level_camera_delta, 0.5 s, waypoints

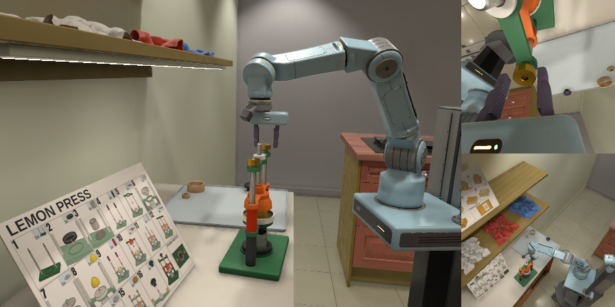R 81 191 1001, 0 100 0, -97 0 24, 42. Base. Camera 495, 0 22 98, 100 -1 0

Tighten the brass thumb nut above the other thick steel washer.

R506500481500374501500
